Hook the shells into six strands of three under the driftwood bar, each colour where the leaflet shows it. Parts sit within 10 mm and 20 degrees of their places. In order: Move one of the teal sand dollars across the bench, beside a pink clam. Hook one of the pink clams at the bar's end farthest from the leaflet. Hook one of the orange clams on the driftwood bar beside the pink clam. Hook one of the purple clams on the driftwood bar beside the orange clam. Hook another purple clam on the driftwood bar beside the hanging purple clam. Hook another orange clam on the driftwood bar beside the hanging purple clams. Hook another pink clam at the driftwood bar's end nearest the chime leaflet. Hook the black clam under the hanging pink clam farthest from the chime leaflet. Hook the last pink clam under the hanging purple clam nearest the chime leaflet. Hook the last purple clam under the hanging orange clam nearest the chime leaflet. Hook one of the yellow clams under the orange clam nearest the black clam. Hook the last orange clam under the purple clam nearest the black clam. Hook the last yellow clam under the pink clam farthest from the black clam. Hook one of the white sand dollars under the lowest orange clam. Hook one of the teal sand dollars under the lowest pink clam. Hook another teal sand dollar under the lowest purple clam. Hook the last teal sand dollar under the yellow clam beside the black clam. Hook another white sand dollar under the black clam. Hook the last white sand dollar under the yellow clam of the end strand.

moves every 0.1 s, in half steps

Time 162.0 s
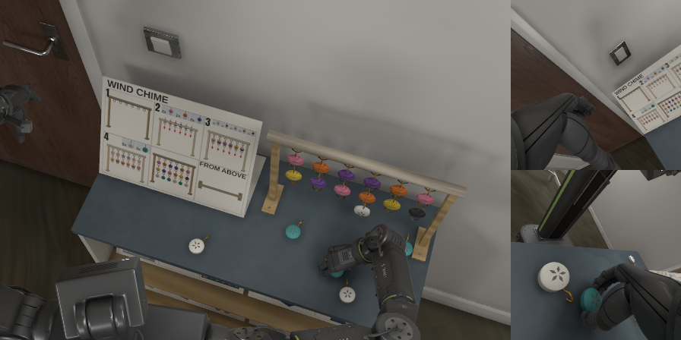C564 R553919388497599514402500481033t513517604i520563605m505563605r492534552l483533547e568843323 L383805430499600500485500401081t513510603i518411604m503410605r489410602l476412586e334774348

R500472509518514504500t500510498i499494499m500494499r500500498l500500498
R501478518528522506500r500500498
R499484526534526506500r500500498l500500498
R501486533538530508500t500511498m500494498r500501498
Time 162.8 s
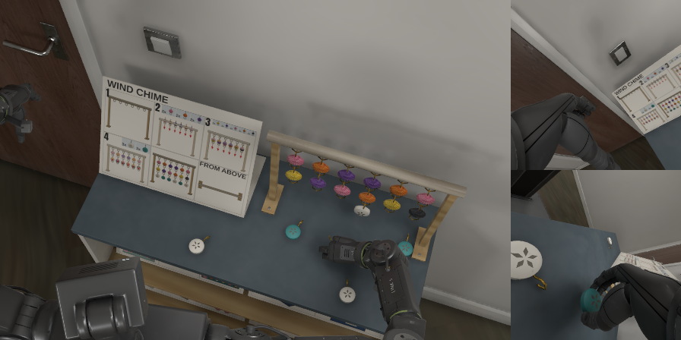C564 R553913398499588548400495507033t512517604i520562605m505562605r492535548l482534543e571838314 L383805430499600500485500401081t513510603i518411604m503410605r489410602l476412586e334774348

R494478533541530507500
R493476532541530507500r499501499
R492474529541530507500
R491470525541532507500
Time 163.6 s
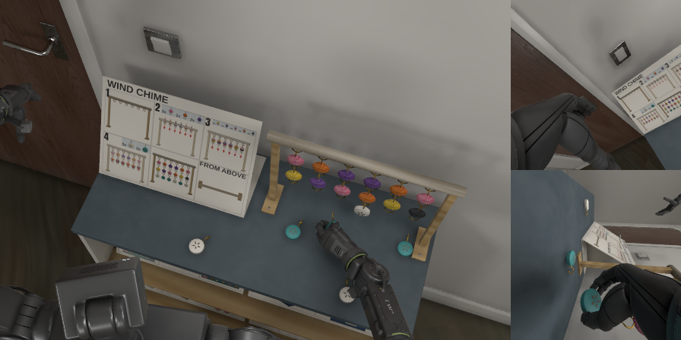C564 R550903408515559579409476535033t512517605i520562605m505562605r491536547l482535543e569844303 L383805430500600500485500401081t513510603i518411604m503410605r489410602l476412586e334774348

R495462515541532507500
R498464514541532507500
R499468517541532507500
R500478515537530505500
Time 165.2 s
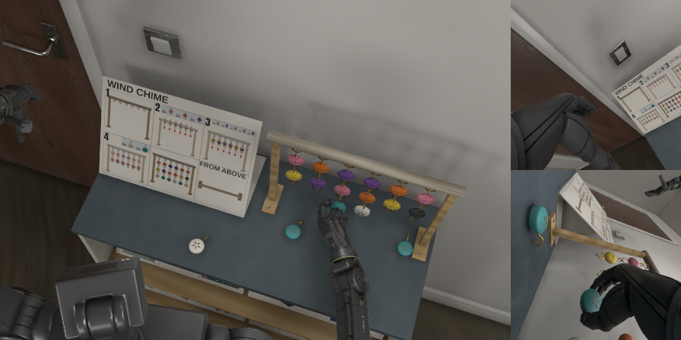C564 R552896419535528589423455545034t513516605i520562605m505562605r491536547l482535543e550872298 L383805430499600500485500401081t513510603i518411604m503410605r489410602l476412586e334774349

R500510504
R499512502
R500514500
R501512498
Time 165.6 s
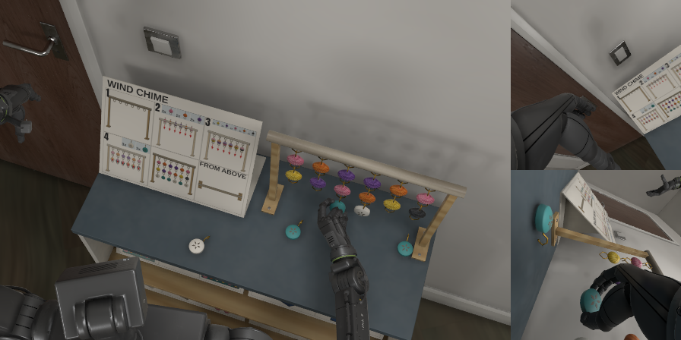C564 R552898420535528589423455545034t513516604i520562605m505562605r491536547l482535543e549873299 L383805430500600500485500401081t513510603i518411604m503410605r489410602l476412586e334774349

R499508497
hold
hold
hold
R501500498t500509499i500497500m500496499
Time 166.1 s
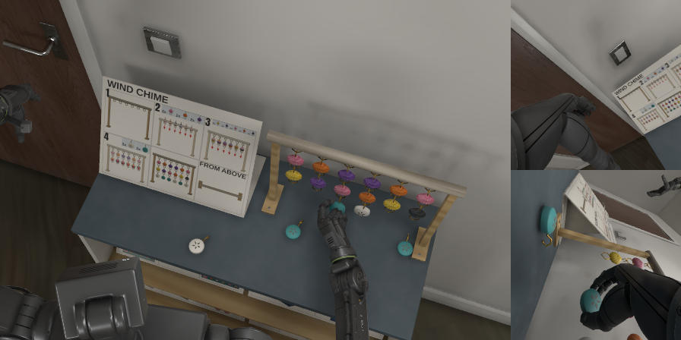C564 R552899420535529589423455545034t513516605i520562605m505562605r491536547l482535543e549874300 L383805430500600500485500401081t513510603i518411604m503410605r489410602l476412586e334774349

R501502498t500503500i500499500m500499500
Rt500499500i500501500m500501500
Rt500499500i500501500m500501500
Rt500498500i500502500m500502500
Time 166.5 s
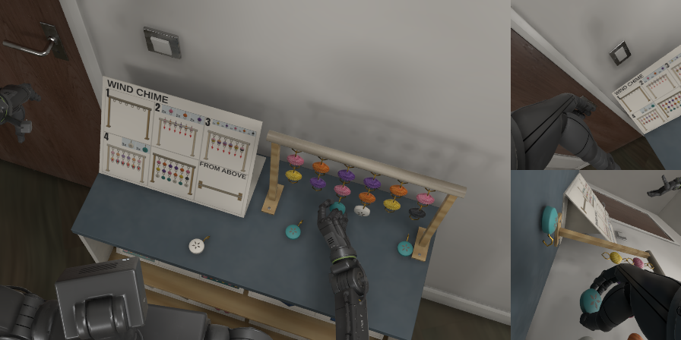C564 R552899420535529589423455545037t513514605i520563605m505563605r491536547l482535543e549874300 L383805430500600500485500401081t513510603i518411604m503410605r489410602l476412586e334774349

R498498495t500498500i500503500m500502500
R493494482t500497500m500503500
R488490468497498501500r500500502l500500502
R482484470490498502500m500502500r500499503l500499503
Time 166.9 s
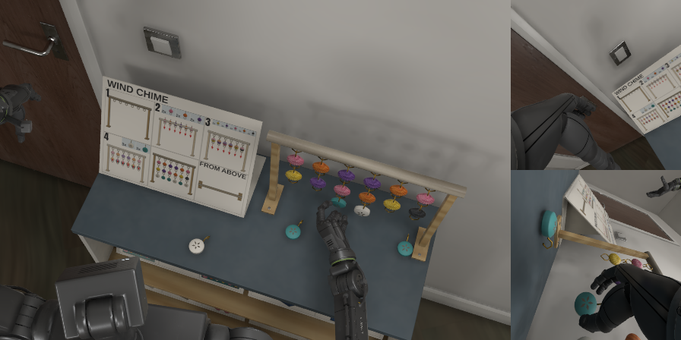C564 R551899417535529589423455545042t513512605i520566605m506566605r491536547l482535543e549873297 L383805430500600500485500401081t513510603i518411604m503410605r489410602l476412586e334774349

R480480480480496506500i500501500r500498506l501498505
R473478497469496510500
R466476509462494512500r500500503l500500503
R459480515457494514500r500500502l500500501
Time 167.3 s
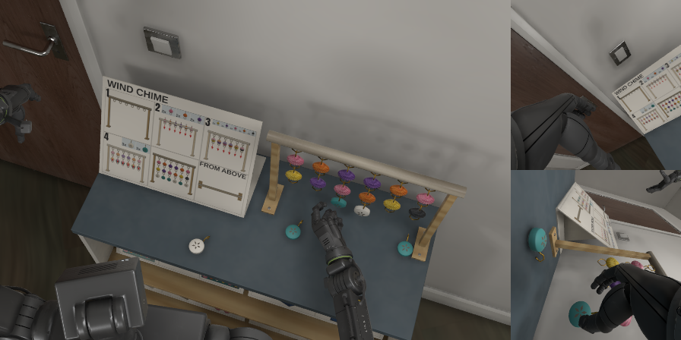C564 R547896416532543584424459550043t513511605i520567605m506567605r491534553l482533548e556865296 L383805430500600500485500401081t513510603i518411604m503410605r489410602l476412586e334774349

R457488514455494513500l500500501
R457498509455494513500r500500502l500500501
R456506505454494515500
R461512500454494515500r500500501l501500501
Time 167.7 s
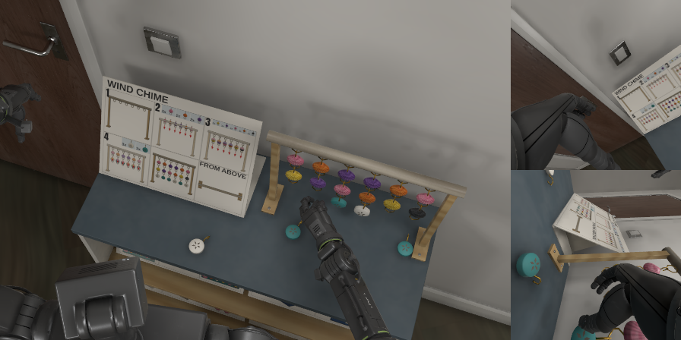C564 R539896418525565572425466556043t513511605i520567605m506567605r491534555l482533549e566851306 L383805430499600500485500401081t513510603i518411604m503410605r489410602l476412586e334774349

R465518495452494514500
R471524492453494512500
R472526490452494514500
R473528488452494514500
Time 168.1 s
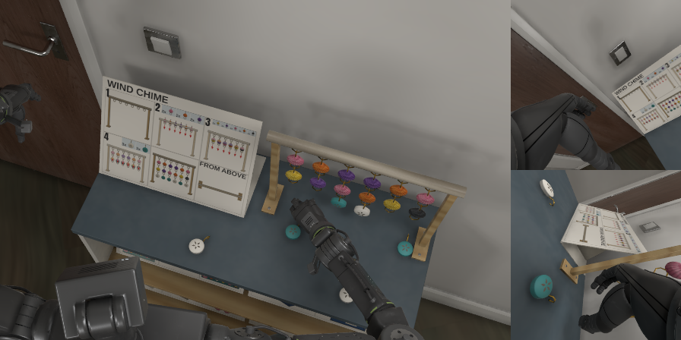C564 R533900417517583552425477562043t513511605i520567605m506567605r491534555l482533550e570839318 L383805430499600500485500401081t513510603i518411604m503410605r489410602l476412586e334774348

R472530490454494515500
R470532489454492515500
R472534490454492515500
R475534491454492515500
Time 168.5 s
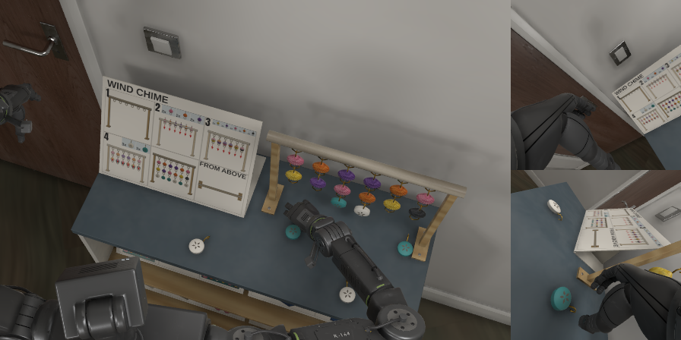C564 R529906415509595529424488564043t513511605i520567605m506567605r491534555l482533550e570836327 L383805430499600500485500401081t513510603i518411604m503410605r489410602l476412586e334774348

R479534493454494515500
R483530495459494513500
R488522497465496511500
R495512498477496507500
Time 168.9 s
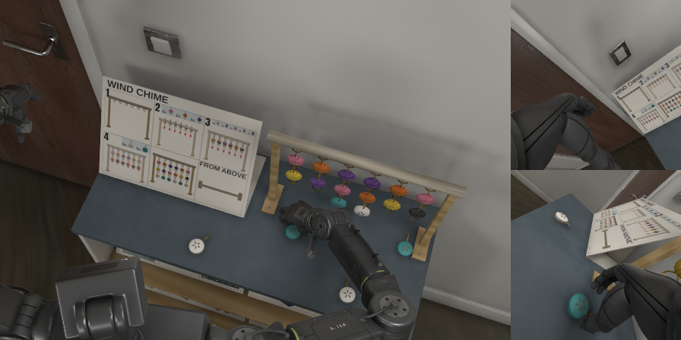C564 R526912413501600506422498563043t513511605i520567605m506567605r491534555l482533550e567839334 L383805430499600500485500401081t513510603i518411604m503410605r489410602l476412586e334774348

hold
R499500497495500502500
R499500497
hold
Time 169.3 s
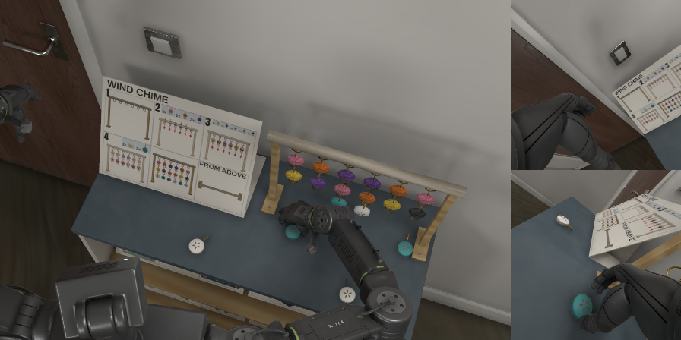C564 R525913413500600500422500562043t513511605i520567605m506567605r491534555l482533550e566840336 L383805430500600500485500401081t513510603i518411604m503410605r489410602l476412586e334774348

hold
R498510499t500497500i500504500m500503500
R498522499
R498534499m500503500
